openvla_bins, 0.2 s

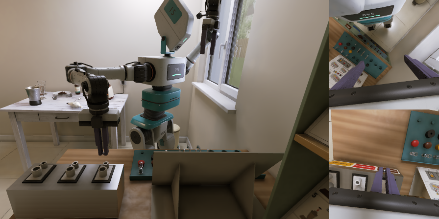R -234 160 644, -5 93 36, 100 2 8, 10. L 246 -330 968, -5 94 33, 58 -24 78, 128. Base. Camera 539, 5 -94 -33

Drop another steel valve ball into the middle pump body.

106 125 97 127 128 128 0 128 128 128 128 128 128 255 128 128 128
